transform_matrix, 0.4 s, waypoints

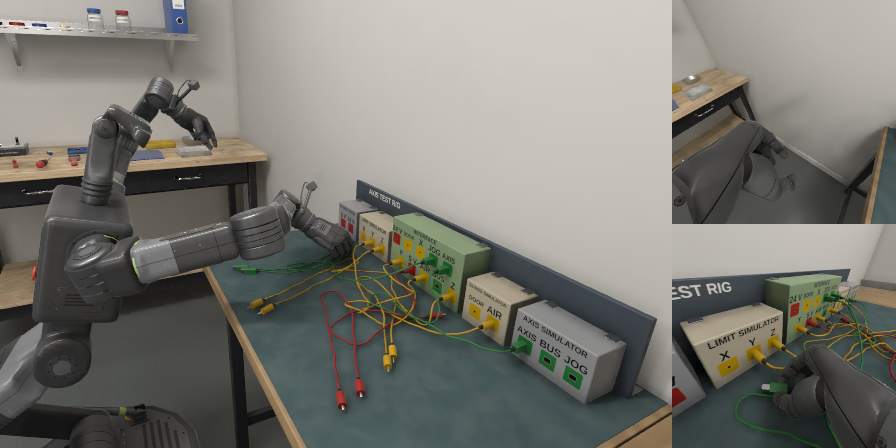R 703 -132 24, 54 19 -82, 45 -89 9, 1, tips 15 36 124, 20 60 126, 6 44 65, -9 40 58, -21 40 53. L 440 315 271, 39 -27 -88, -56 -83 1, 14, tips 15 -26 125, 15 -67 125, 6 -43 74, -10 -40 66, -21 -39 60. Base. Camera 148 -1123 531, 44 83 -35, 89 -46 2
right matrix: 0.708 0.449 0.545 0.703 0.417 -0.889 0.191 -0.132 0.570 0.092 -0.817 0.024; gripper: 0.001; thumb: 0.015 0.036 0.124; index: 0.020 0.060 0.126; middle: 0.006 0.044 0.065; ring: -0.009 0.040 0.058; little: -0.021 0.040 0.053
left matrix: 0.729 -0.561 0.392 0.440 -0.489 -0.828 -0.274 0.315 0.478 0.008 -0.878 0.271; gripper: 0.014; thumb: 0.015 -0.026 0.125; index: 0.015 -0.067 0.125; middle: 0.006 -0.043 0.074; ring: -0.010 -0.040 0.066; little: -0.021 -0.039 0.060
base: 0.000 0.000 0.000

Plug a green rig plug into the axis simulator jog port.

right matrix: 0.708 0.449 0.546 0.655 0.418 -0.889 0.189 -0.126 0.570 0.094 -0.816 0.099; gripper: 0.000; thumb: 0.016 0.047 0.121; index: 0.018 0.049 0.122; middle: 0.006 0.045 0.063; ring: -0.010 0.042 0.057; little: -0.021 0.041 0.051
left matrix: 0.728 -0.561 0.393 0.439 -0.489 -0.828 -0.274 0.315 0.479 0.007 -0.878 0.271; thumb: 0.015 -0.026 0.124; little: -0.021 -0.040 0.059
